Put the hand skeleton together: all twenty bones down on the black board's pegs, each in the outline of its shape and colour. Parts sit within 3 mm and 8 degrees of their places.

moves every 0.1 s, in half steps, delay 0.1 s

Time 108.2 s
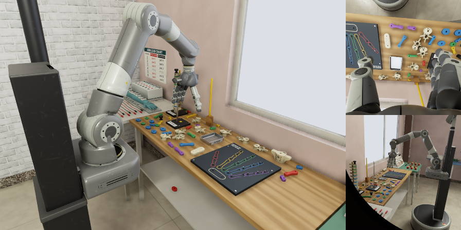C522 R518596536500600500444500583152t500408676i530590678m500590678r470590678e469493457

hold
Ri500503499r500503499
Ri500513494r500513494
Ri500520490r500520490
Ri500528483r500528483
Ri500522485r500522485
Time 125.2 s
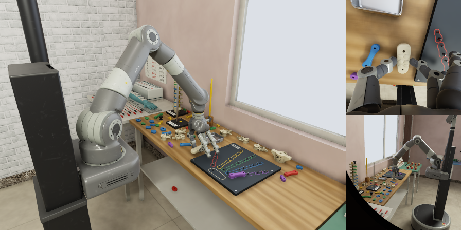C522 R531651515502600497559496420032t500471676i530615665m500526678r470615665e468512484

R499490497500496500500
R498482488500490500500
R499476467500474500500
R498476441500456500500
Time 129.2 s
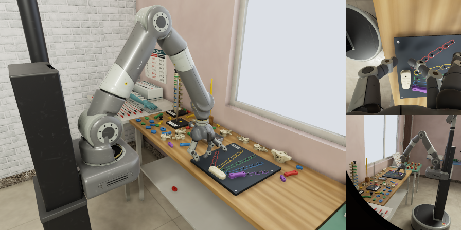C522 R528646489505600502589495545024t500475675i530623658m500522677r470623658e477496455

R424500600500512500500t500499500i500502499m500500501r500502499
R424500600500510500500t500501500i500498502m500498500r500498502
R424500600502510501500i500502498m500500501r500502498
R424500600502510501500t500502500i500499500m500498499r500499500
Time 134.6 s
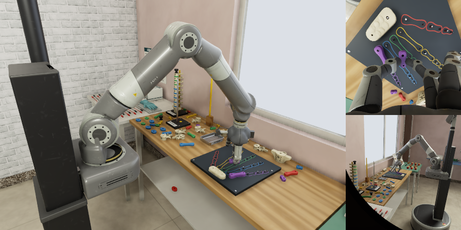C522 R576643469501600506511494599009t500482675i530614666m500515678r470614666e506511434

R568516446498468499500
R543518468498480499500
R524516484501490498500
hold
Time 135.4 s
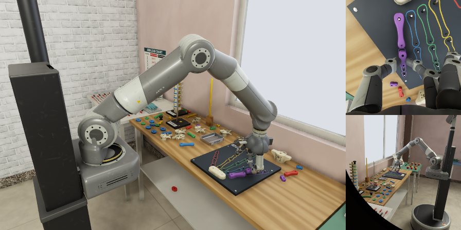C522 R587647461500600506494494600009t500482675i530614666m500515678r470614666e513518428

R497506501
R499512502
R500514500499500502500
R501512498
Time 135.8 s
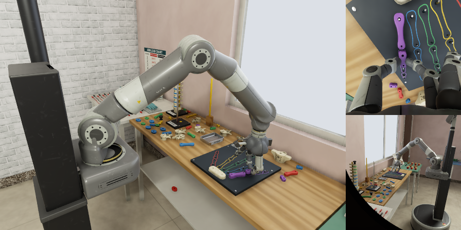C522 R586649461499600505493495600009t500482675i530614666m500515678r470614666e514520429

R500508500
R500504500
hold
hold
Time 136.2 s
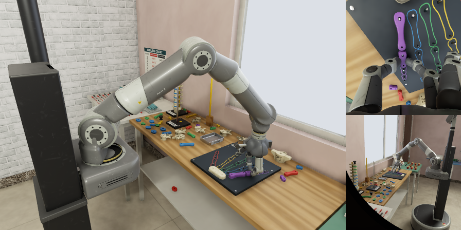C522 R586651461499600505493495600009t500482675i530614666m500515678r470614666e515520429

R500500500
Rt500501500i500503497m500497499r500503497
Ri500501499m500499500r500501499
R500498500t500499500i500501500m500501500r500501500
Rt500498500m500502500
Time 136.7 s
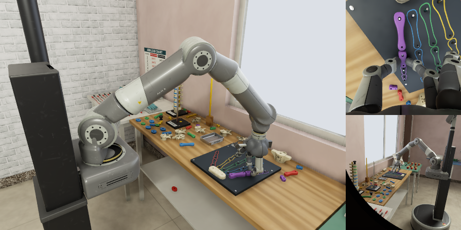C522 R587650461499600505493495600010t500482676i530611668m500515678r470611668e515520429

R500496500t500496500m500504500
R497486503t500496500i500501500m500504500r500501500
R492476508500498500500i500503498m500504500r500503498
R477468523501494498500t500497500i500507495m500503500r500507495
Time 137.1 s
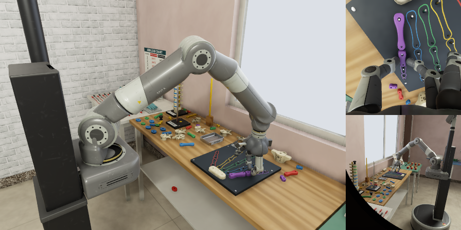C522 R586648462500600505492495600018t500478676i530615666m500519678r470615666e513518429

R459464541501492498500i500507494r500507494
R441474564499490497500
R428488580500488496500i500505496r500505496
R424498590500486496500i500505496r500505496
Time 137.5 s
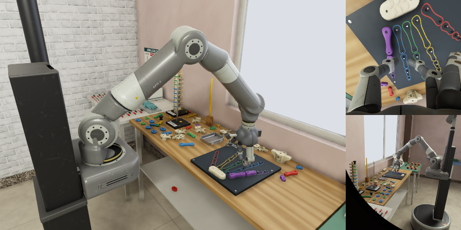C522 R574642475502600505485495599022t500476676i530618663m500521678r470618663e506510434

R425498592500486496500i500505496r500505496
R428500596502486496500i500504496r500504496
R432500597502486496500i500503497r500503497
R436500597502486496500i500503497r500503497
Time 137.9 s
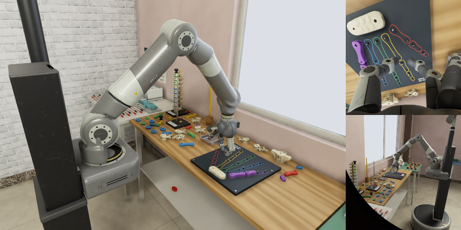C522 R558642496505600506474495596022t500476676i530621660m500521678r470621660e499507444

R440500598502484496500i500505496r500505496
R443500600500484496500
R445500603502486496500i500503497r500503497
R448500604502486496500
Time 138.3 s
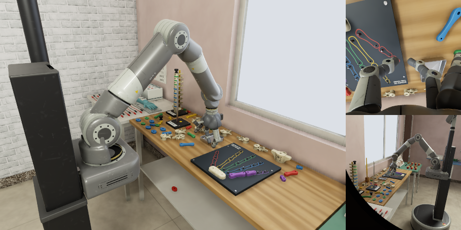C522 R547642515507600507464496593022t500476676i530625657m500521678r470625657e495507453

R455500605502486496500
R457500608502486496500
R459500609502486496500
R463498610502486496500
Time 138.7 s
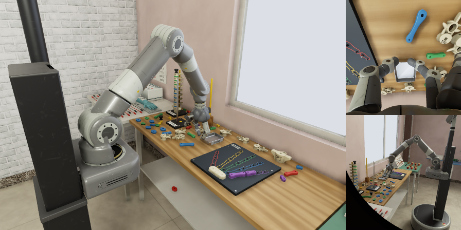C522 R536642541509599508453497588022t500476676i530625657m500521678r470625657e490513468

R469500611504486495500
R472500614504486495500
R474500615504486495500
R478502616504484495500
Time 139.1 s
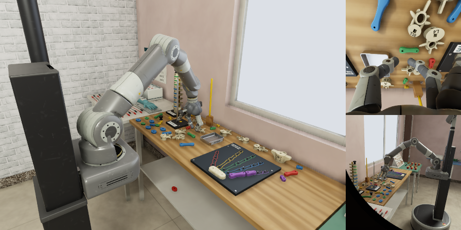C522 R529642567511599511444497583022t500476676i530625657m500521678r470625657e487523482

R483506614504486495500
R488518601503488497500
R490532580503488497500
R496534552503492497500
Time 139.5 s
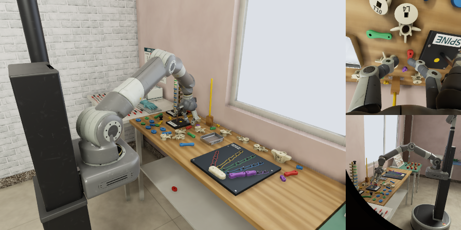C522 R526645587512598513437497578022t500476676i530625656m500521678r470625656e485535492

R499526528503496497500
R502512510
R502504501
hold
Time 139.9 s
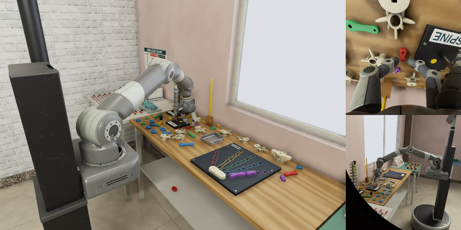C522 R526650593513598515435497576022t500476676i530625656m500521678r470625656e484544497

hold
R501508498
R501518498
R500520500
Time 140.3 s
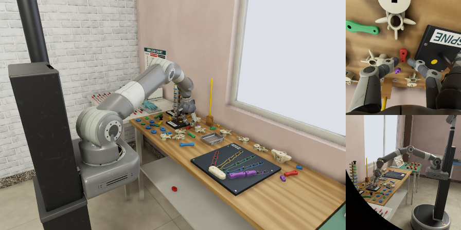C522 R526652592513598515435497576022t500476676i530625656m500521678r470625656e485545497

R500516500t500504500m500495500
R500510500t500505500
Rt500505500m500494500
R500504500t500505500m500494500
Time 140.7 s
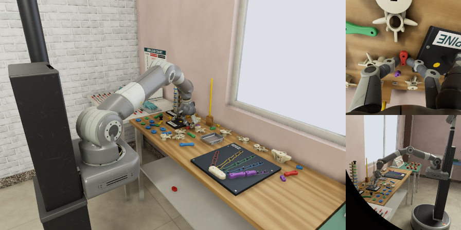C522 R526654592513598515435497576014t500480676i530625656m500517678r470625656e485546498

Rt500505500m500494500
Rt500505500m500494500
Rt500502499i500499501m500496498r500499501
Ri500494505r500494505
Ri500493506r500493506
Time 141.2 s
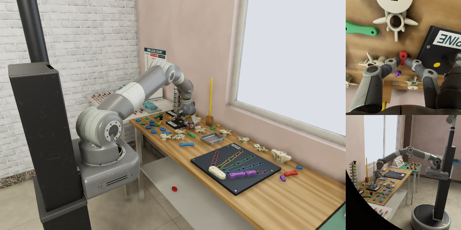C522 R526654592513598515435497576008t500482676i530625657m500514679r470625657e485546498

R498498499i500493506r500493506
R498494499i500494505r500494505
R500486500
R502480501
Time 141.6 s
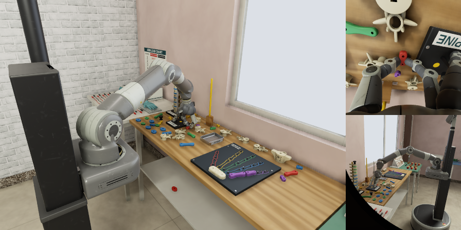C522 R526653592513598515434497575009t500481676i530616664m500513678r470616664e485545497

R500486500
hold
R500500500
hold
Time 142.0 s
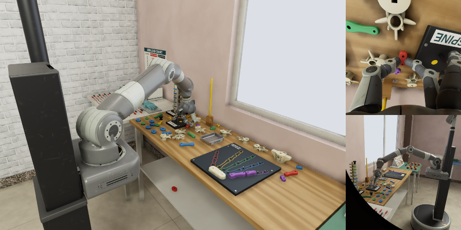C522 R526651592513598515435497576009t500481676i530615665m500513678r470615665e485544497

R500498500
R500488500
R501476498
R503466493
R506464481
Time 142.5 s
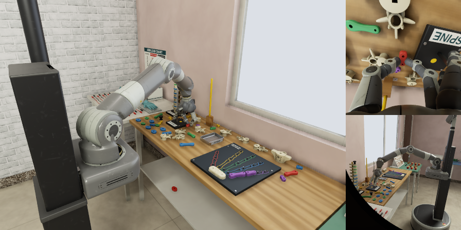C522 R526647592513598515434497575009t500481676i530615665m500513678r470615665e484541496

R511474457
R519488434
R528496412
R531498398
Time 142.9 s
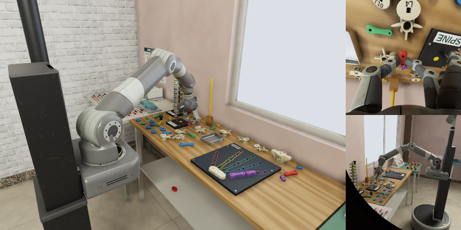C522 R529643581513598515434497575009t500481676i530615665m500513678r470615665e487529487

R533498390
R531500387
R531500389497496501500
R533500388497488501500
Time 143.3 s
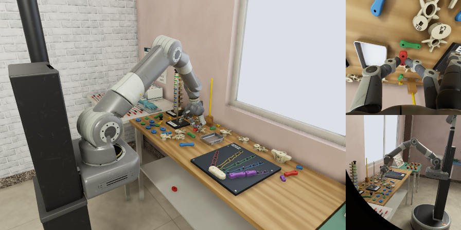C522 R536643560513598516434497575009t500481676i530615665m500513678r470615665e491520476

R535500389497480501500
R533500388499474502500
R533500390500470500500
R533500388500468500500
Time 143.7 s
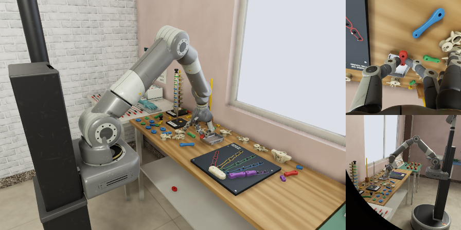C522 R544643533510598517423497563009t500481676i530615665m500513678r470615665e498510454

R533500388497468501500
R534502393499470502500
R530510406499472502500
R523518423500476500500
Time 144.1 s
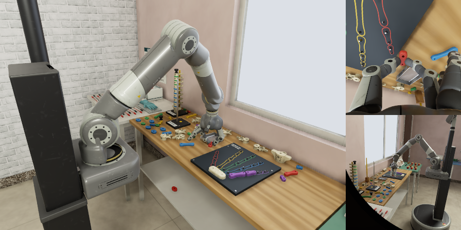C522 R551643509506598519410497543009t500481676i530615665m500513678r470615665e504509435

R514520452500484500500
R507514477498492499500
R503508493497496501500
R501504498
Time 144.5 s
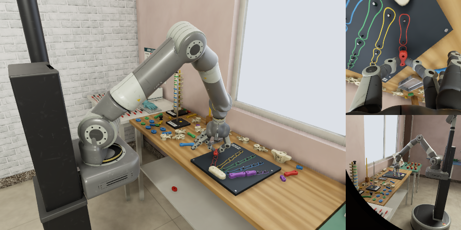C522 R553646500504598519406497533009t500481676i530615665m500513678r470615665e506510430

hold
hold
R500502500501502498500
R501506498
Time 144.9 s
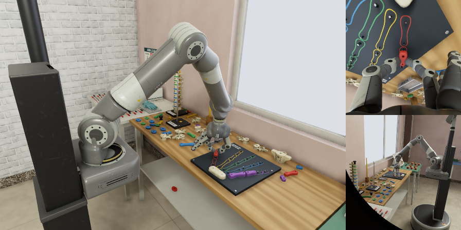C522 R553647499503598519405497532009t500481676i530615665m500513678r470615665e507511431

R499510497
R498514499
R499514502
R500510500
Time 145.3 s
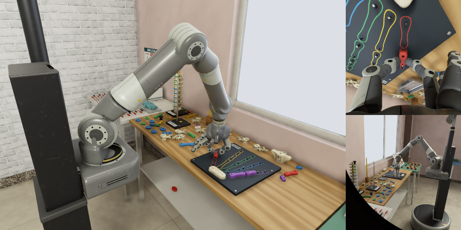C522 R553649499504598519406497533009t500481676i530615665m500513678r470615665e507511431

R500504500
hold
hold
Rt500501500m500499500
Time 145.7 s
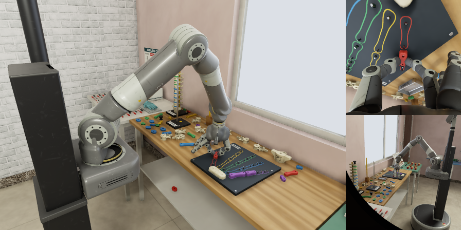C522 R553650499504598519406498533009t500482676i530615665m500514678r470615665e508512431

R500498500t500499500m500499500
Rt500498500m500502500
R500496500t500497500m500503500
R498488504t500496500m500504500
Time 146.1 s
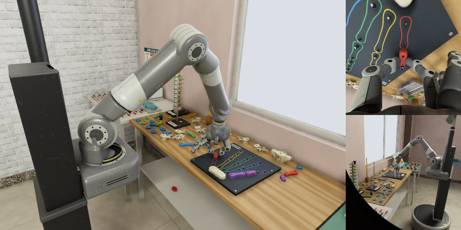C522 R553650499504598519406498533011t500480676i530615665m500515678r470615665e508512431

R494478510t500497500i500502499m500505500r500502499
R480468528t500499500i500506496r500506496
R466464551i500507494r500507494
R449474576497498501500i500506495r500506495
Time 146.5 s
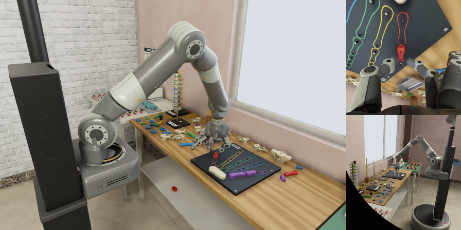C522 R550645504504598519406497533019t500477676i530619662m500519678r470619662e504508434

R437488595i500505496r500505496
R429498605497500501500
R428500606497500501500i500503497r500503497
R428500606497498501500i500503497r500503497
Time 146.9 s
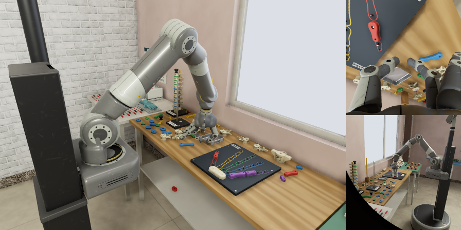C522 R536642525503598517405497532019t500477676i530622659m500520678r470622659e499509449

R430500607
R427500608i500504496r500504496
R427500608497498501500
R427498608
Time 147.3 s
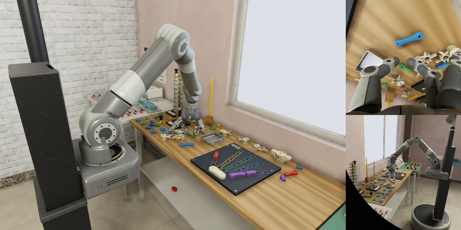C522 R520642548502599516405497532019t500478676i530622660m500520678r470622660e494514466

R428500606i500503497r500503497
R429500605500498500500
R428500606497498501500
R427500608
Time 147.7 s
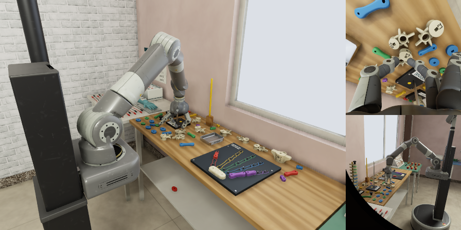C522 R505642572502599514405497531019t500478676i530621660m500520678r470621660e486523483

R427500608i500503497r500503497
R428498606500498500500
R431500604499498502500
R438502591i500503497r500503497
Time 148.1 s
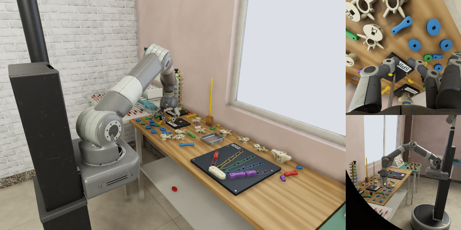C522 R488642595501599512405497530019t500478676i530620661m500520678r470620661e475537499

R447502580500500500500
R461512562i500503497r500503497
R474530541i500503497r500503497
R489532521i500503497r500506495
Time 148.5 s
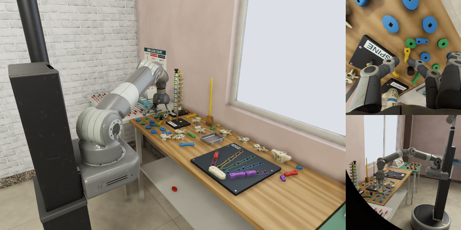C522 R478645611500599510405497530019t500478676i530618662m500520678r470618663e465554509

R497526507502498501500i500507494
R501516503r500508493
Ri500508493r500503497
Ri500503497
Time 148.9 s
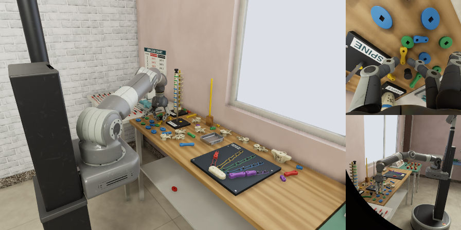C522 R477650613500599511404497529019t500478676i530622660m500520678r470624658e465558510

hold
hold
R498506499
R498516499
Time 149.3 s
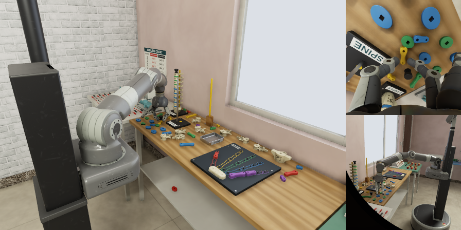C522 R477650613500599511404497529019t500478676i530624657m500520678r470624657e465558510

R498520499
R500518500t500502500m500498500
R500512500t500505500m500494500
R500508500t500505500
